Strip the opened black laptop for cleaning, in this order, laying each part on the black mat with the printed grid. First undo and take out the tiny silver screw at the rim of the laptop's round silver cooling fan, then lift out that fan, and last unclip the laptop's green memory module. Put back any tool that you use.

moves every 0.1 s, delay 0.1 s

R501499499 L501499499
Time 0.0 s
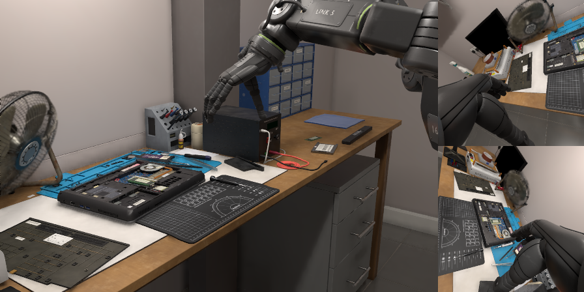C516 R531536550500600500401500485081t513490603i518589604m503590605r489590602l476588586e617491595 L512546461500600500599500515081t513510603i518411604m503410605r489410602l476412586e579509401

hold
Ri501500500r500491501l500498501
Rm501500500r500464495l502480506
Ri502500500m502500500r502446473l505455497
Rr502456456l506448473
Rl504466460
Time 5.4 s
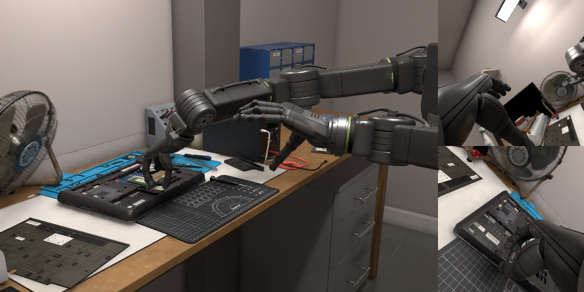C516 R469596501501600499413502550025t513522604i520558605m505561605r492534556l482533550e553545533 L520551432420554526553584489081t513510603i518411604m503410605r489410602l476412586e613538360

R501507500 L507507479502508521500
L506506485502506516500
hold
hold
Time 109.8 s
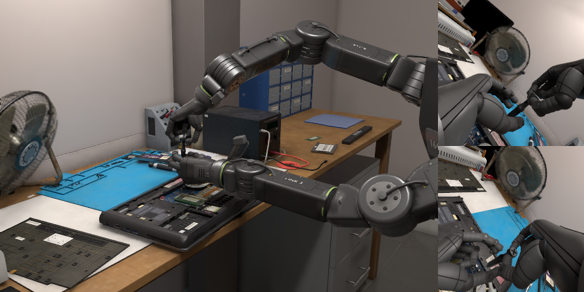C516 R482578521496600498401496514003t518528588i515548590m505538553r491536547l482535543e564520567 L483583518463499593593500537023t513478605i520443606m505443605r492466555l482467550e580583442

hold
hold
R501503499500487500500
R501504499500474500500
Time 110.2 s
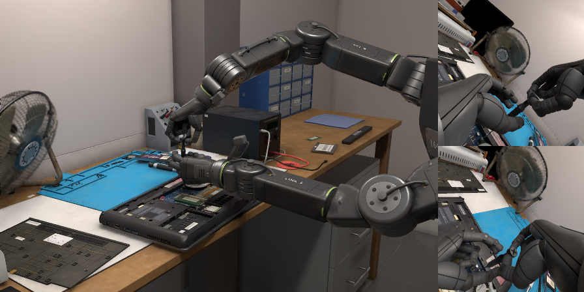C516 R482578521496600498401496513003t518528588i515548590m505538553r491536547l482535543e564520567 L483583518463499593593500537023t513478605i520443606m505443605r492466555l482467550e580583442

R500504499500465500500
R500503500500463500500t498513495e503515513
R500503500500473500500
R500503500
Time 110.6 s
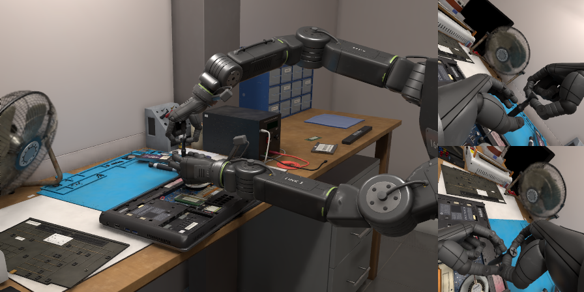C516 R482578520497600496403496476003t518528589i515548590m505538553r491536547l482535543e566524572 L483583518463499593593500537023t513478605i520443606m505443605r492466555l482467550e580583442

hold
hold
R501504500500499500500
hold
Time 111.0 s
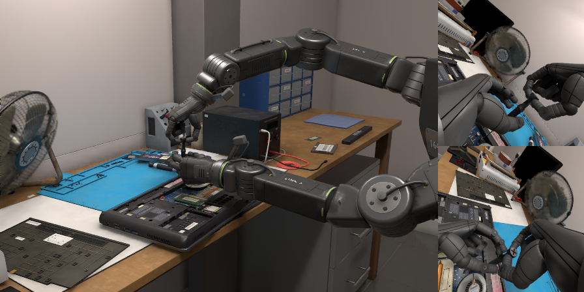C516 R481578520497600496405496469003t517528589i515548590m505538553r491536547l482535543e566525573 L483583518463499593593500537023t513478605i520443606m505443605r492466555l482467550e580583442

hold
hold
R501504499501487500500
R501504499501474500500
R500504499501465500500
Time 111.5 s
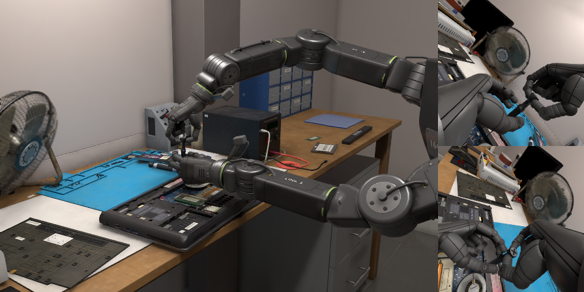C516 R481578520497600496406496466003t517528589i515548590m505538553r491536547l482535543e566526573 L483583518463499593593500537023t513478605i520443606m505443605r492466555l482467550e580583442

R500504499500463500500
R500504499500473500500
R501504499499484500500
hold
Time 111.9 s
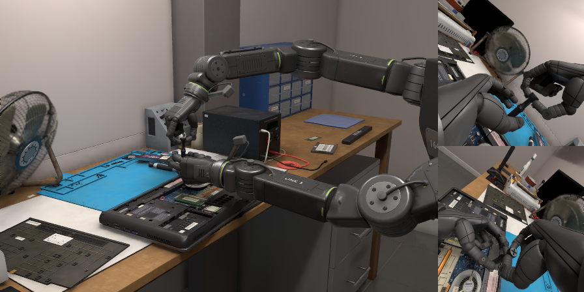C516 R481578520499600496425496434003t517528589i515548590m505538553r491536547l482535543e564532572 L483584518463499593593500537023t513478605i520443606m505443605r492466555l482467550e580583442

hold
hold
Rt498513494
R501504499501493500500
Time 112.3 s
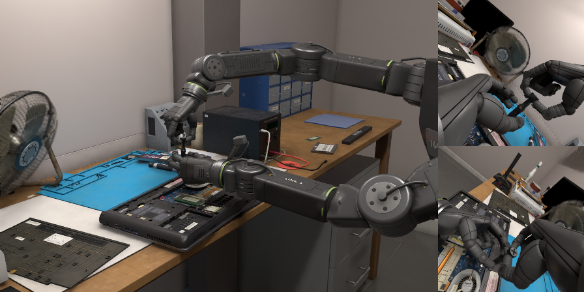C516 R481578520499600494429495430003t517528589i515548590m505538553r491536547l482535543e564534572 L483583518463499593593500537023t513478605i520443606m505443605r492466555l482467550e580583442

R501504499501481500500
R501504499501470500500
R500504498501463500500
R501504498500467500500
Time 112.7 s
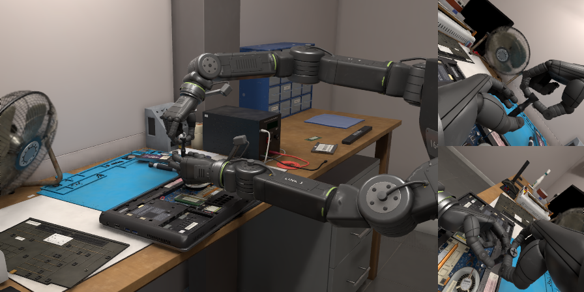C516 R481578520500600495441496419003t517528589i515548590m505538553r491536547l482535543e562536570 L483583518463499593593500537023t513478605i520443606m505443605r492466555l482467550e580583442

hold
R502504498500490500500
hold
hold
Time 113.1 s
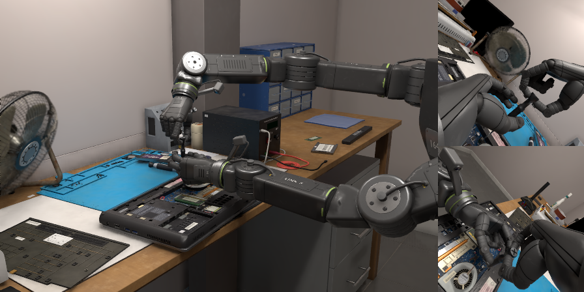C516 R481578520501600495465495406003t517528589i515548590m505538553r491536547l482535543e558539561 L483583518463499593593500537023t513478605i520443606m505443605r492466555l482467550e580583442

Rt498512495i503487493
R502504500500498499500
R502504499499492499500
R503503497497485498500
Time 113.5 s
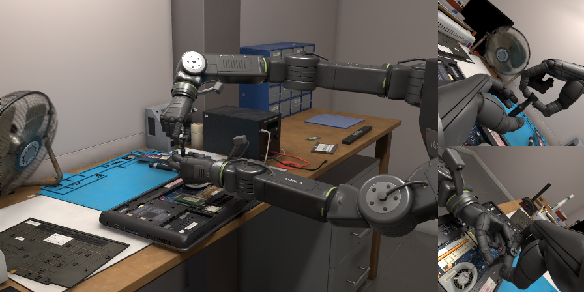C516 R481578520501600495467495406003t516528589i515548590m505538553r491536547l482535543e558539561 L483583518463499593593500537023t513478605i520443606m505443605r492466555l482467550e580583442

R503502497497486499500
R503500497498494499500
R502500499500511500500e507495520
R502500500501528500500
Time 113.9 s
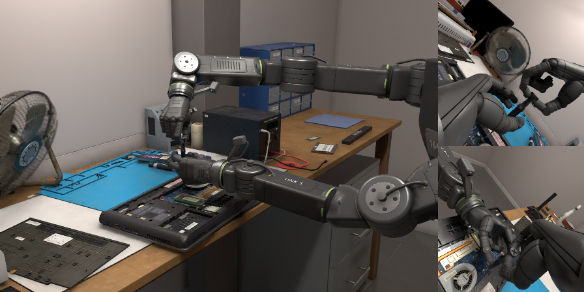C516 R481577519503600492475493403003t516528589i515549591m505538553r491536547l482535543e556539556 L482584518463499593593500537023t513478605i520443606m505443605r492466555l482467550e580583442

R503500501500542500500
R504500501499552500500
R504501500499558501500
R504501499499561501500e518464518
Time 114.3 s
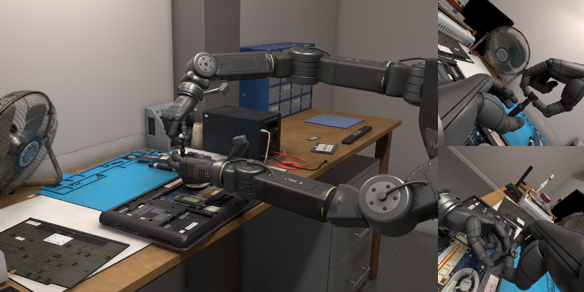C516 R481577520500600493435495424002t513528589i515548591m505538553r491536547l482535543e562535569 L483583518463499593593500537023t513478605i520443606m505443605r492466555l482467550e580583442

R504501498499561502500
R504501499499562502500
R503500500499562502500e494476478
R501500500500563502500
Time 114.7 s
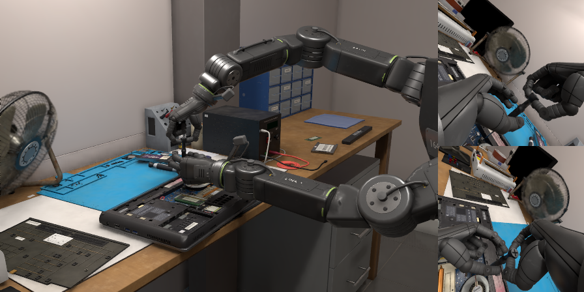C516 R482578520496600495401495484002t512528589i515548591m505538553r491536547l482535543e566524572 L483583518463499593593500537023t513478605i520443606m505443605r492466555l482467550e580583442

R501499500500564502500
R501500499501564501500e479493447
R502500499501564501500e479494437
R503501499502564500500e482491423
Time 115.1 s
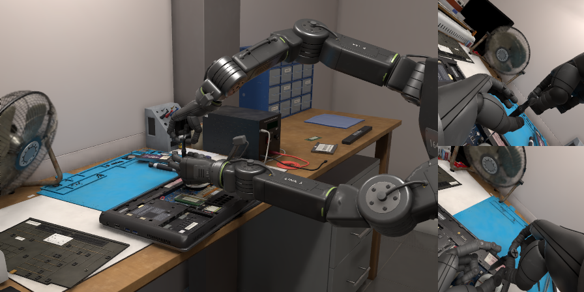C516 R482578520492600498415495553002t512528589i515548591m505538553r491536547l482535543e562519561 L482584518463499593593500537023t513478605i520443606m505443605r492466555l482467550e580583442

R503500498502556500500e488490419
R503499497502538500500
Rt505513495
R501499499
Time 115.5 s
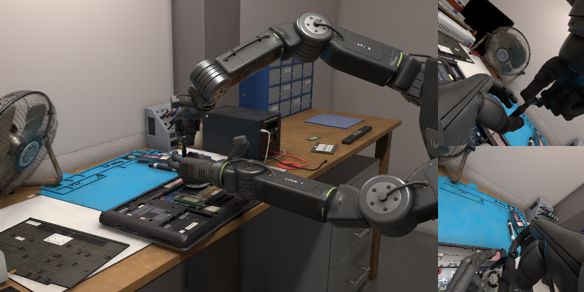C516 R482578520493600503457494590002t511528589i515548591m505538553r491536547l482535543e558515539 L483584518463499593593500537023t513478605i520443606m505443605r492466555l482467550e580583442

hold
hold
R502498499e500499495
R502497499
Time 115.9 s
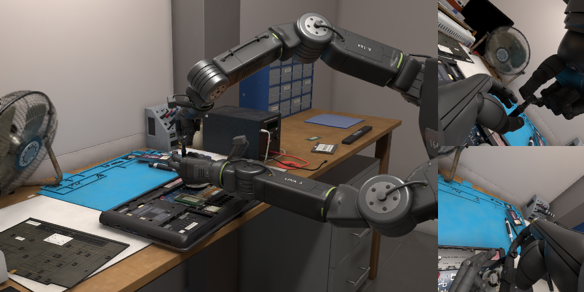C516 R482578520493600504460494592003t513528589i515548591m505538553r491536547l482535543e558515536 L482584518463499593593500537023t513478605i520443606m505443605r492466555l482467550e580583442

R502496499
R501496499
hold
R500498499
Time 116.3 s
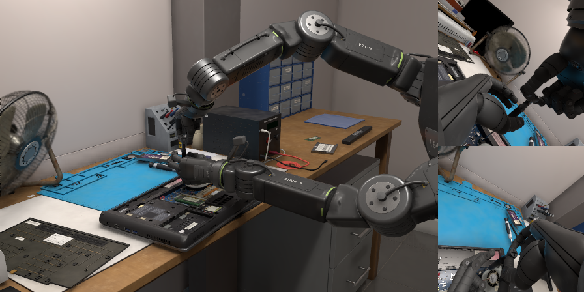C516 R482577520493600504460493592003t514528589i515548591m505538553r491536547l482535543e558514535 L482584518463499593593500537023t513478605i520443606m505443605r492466555l482467550e580583442

hold
hold
R501499500
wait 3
R500499499
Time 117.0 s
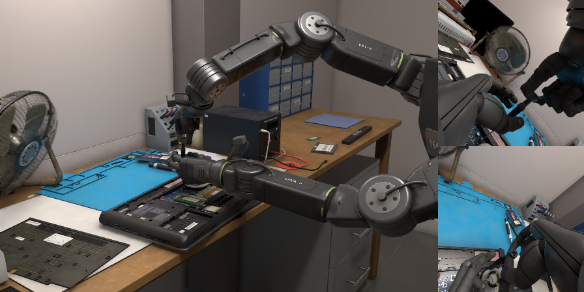C516 R482577520493600504460493592003t514528589i515548591m505538553r491536547l482535543e558515535 L482584518463499593593500537023t513478605i520443606m505443605r492466555l482467550e580583442

R500500499
hold
R502501500
R502501500
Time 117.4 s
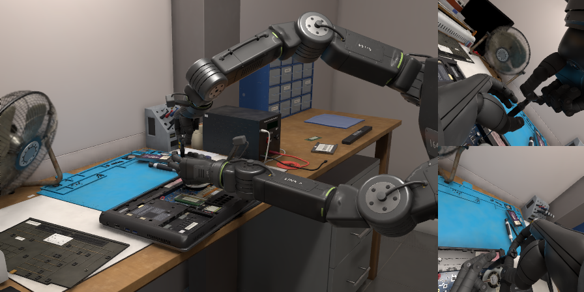C516 R482577520493600504460493592003t514528589i515548591m505538553r491536547l482535543e558515534 L482584518463499593593500537023t513478605i520443606m505443605r492466555l482467550e580583442

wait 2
R501503499
R501504499
R501505499
R501505500500497500500
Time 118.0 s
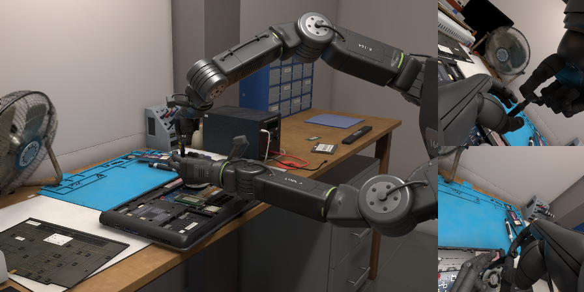C516 R482577520493600504460493592002t514528589i515548591m505538553r491536547l482535543e558515535 L483583518463499593593500537023t513478605i520443606m505443605r492466555l482467550e580583442

R501505500500482500500
R502505500500466500500
R502505500500453500500e511495555
R502505500500447499500e510511567
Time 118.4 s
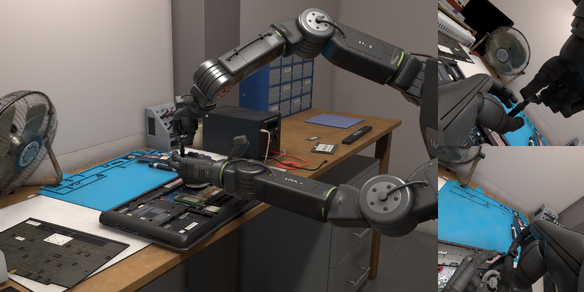C516 R482578520492600503441493580002t515528588i515548590m505538553r491536547l482535543e559513539 L483583518463499593593500537023t513478605i520443606m505443605r492466555l482467550e580583442

R502505499500444500500e510527572
R501504500499444500500e512534567
R500504501499444501500e514531556
R499504501499444501500e513526542
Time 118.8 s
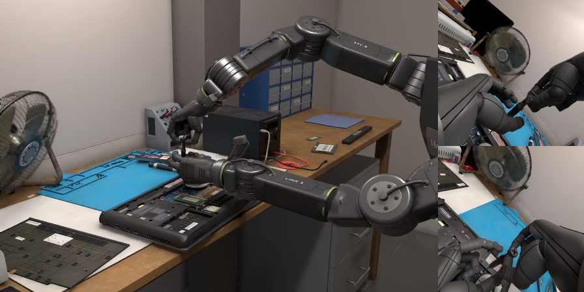C516 R482578520493600498405494531003t516527588i516548590m505538553r491536547l482535543e562518561 L483583518463499593593500537023t513478605i520443606m505443605r492466555l482467550e580583442

R500504500500444501500
R500504500500444501500
R499504500499445501500
R499504500499445501500
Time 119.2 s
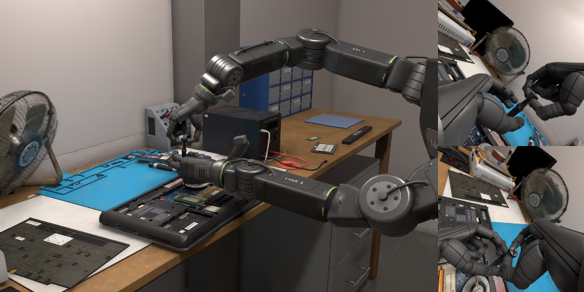C516 R482578519496600494405494468003t517527589i516548590m505538553r491536547l482535543e566525573 L483583518463499593593500537023t513478605i520443606m505443605r492466555l482467550e580583442

R499504500499444501500
R500504499499444500500
R500504498499446500500e475524458
R501504497499448500500e471515439
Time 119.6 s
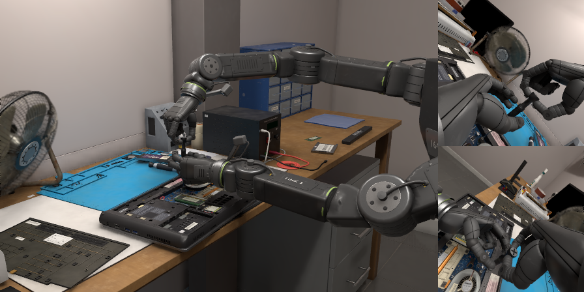C516 R481578520500600493441495419003t517527589i516548590m505538553r491536547l482535543e563536571 L483583518463500593593500537023t513478605i520443606m505443605r492466555l482467550e580583442

R502504497498460500500e477509440
R503504497
hold
R503504499
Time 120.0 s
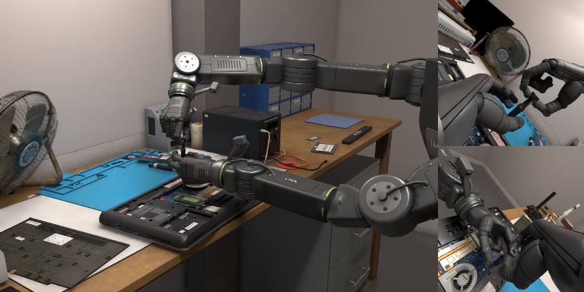C516 R481578519503600492478493403003t517527589i515548590m505538553r491536547l482535543e556539555 L483583518463499593593500537023t513478605i520443606m505443605r492466555l482467550e580583442

hold
hold
R502500499
R502496499501501500500
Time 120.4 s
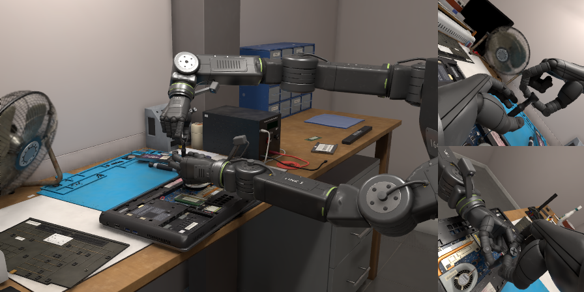C516 R482578519503600492479493402003t517527589i515548590m505538553r491536547l482535543e555539553 L483583518463499593593500537023t513478605i520443606m505443605r492466555l482467550e580583442

R501495500501514500500
R502496500500528500500
R503496500500540501500
R504497500499549501500e526480547
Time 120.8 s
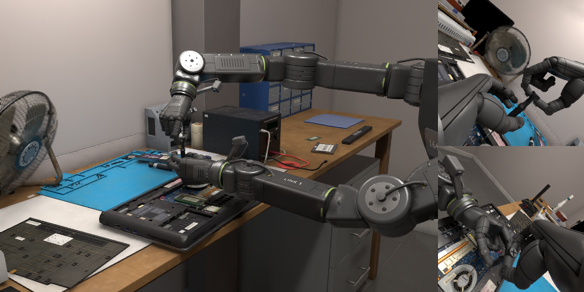C516 R481577519502600493462495408003t515528589i515548591m505538553r491536547l482535543e558538560 L482584518463499593593500537023t513478605i520443606m505443605r492466555l482467550e580583442

R503497499499557501500
R503498499498562501500
R504499499498564501500
R504499499499565502500e502469489
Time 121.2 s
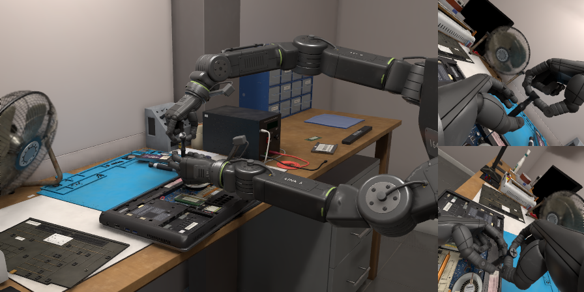C516 R481577520498600494414495450003t515528589i515548591m505538553r491536547l482535543e565529573 L482584518463499593593500537023t513478605i520443606m505443605r492466555l482467550e580583442

R503498500500568502500e493475474
R501497500500571502500
R500497500501573502500e480485445
R501497499502574502500e478490433
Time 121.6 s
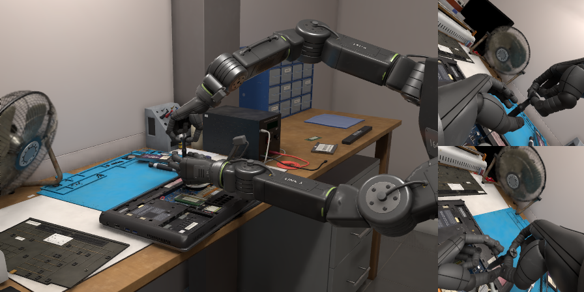C516 R482577520494600496403495524003t515528589i515548591m505538553r491536547l482535543e565519567 L482584518463499593593500537023t513478605i520443606m505443605r492466555l482467550e580583442

R503498499502574501500e479490418
R504498498502566501500e485490411
R503497497502544501500e492494432
R502497496
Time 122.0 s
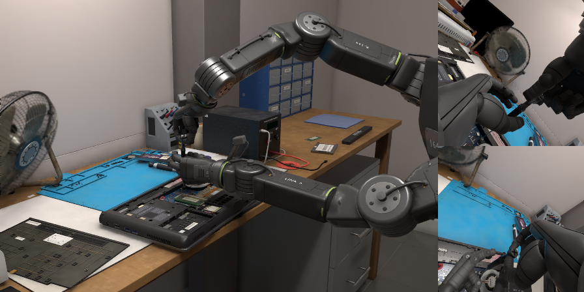C516 R482577521493600503454494589003t514528589i515548591m505538553r491536547l482535543e559514539 L483584518463499593593500537023t513478605i520443606m505443605r492466555l482467550e580583442

R501498498501508500500
hold
hold
R502499499
